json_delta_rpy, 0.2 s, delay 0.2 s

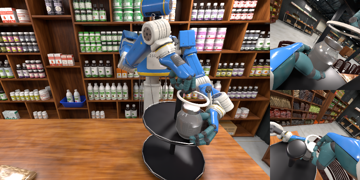R 720 1 392, -17 14 -98, 85 51 -8, 0, tips 18 35 106, 19 53 108, 6 45 63. L 753 31 261, 8 -95 -29, -99 -10 3, 72, tips 15 -4 124, 21 -91 125, 4 -90 125. Base. Camera 1132 -153 581, -92 -2 -40, -1 100 -1

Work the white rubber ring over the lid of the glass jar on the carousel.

{"right": {"position": {"x": 0.9, "y": -0.1, "z": 0.0}}, "left": {"position": {"x": 0.0, "y": 0.3, "z": 0.0}, "grip": 0.59}}
